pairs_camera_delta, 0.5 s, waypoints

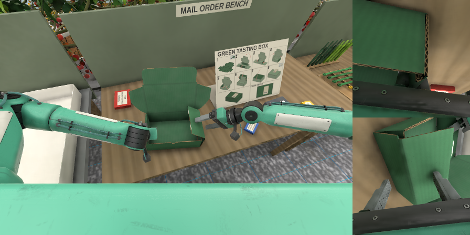R 123 28 654, -75 23 61, -65 -39 -65, 79. L -140 73 687, -4 4 100, -100 6 -4, 8. Base. Head 0 55. Camera 638, 0 -57 -82

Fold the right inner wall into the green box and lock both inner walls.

R: position x=-36 y=+3 z=-1 rotation rx=+3.9 ry=+12.3 rz=-5.6 grip=-5 | L: position x=-2 y=+5 z=+8 rotation rx=-0.5 ry=-0.1 rz=-0.2 grip=-4 | base forward=+0 left=+0 turn_left=+0.0
